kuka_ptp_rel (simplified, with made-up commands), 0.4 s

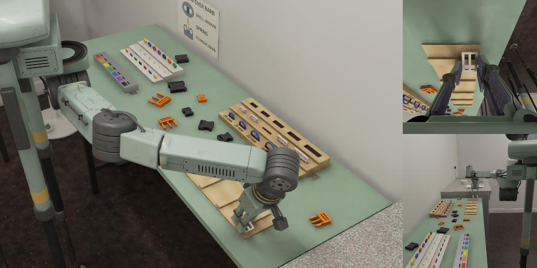R joints 80 101 -101 55 -58 104 48, 598 -442 41, -12 37 -92, -95 -30 1, 28. Torso joints 589. Base. Camera 288 -1194 901, 20 77 -60, 97 -25 0

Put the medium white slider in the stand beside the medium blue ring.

PTP_REL {A1 7.47, A2 5.54, A3 1.33, A4 19.94, A5 -5.44, A6 -13.13, A7 10.06}
GRIP(19.1)
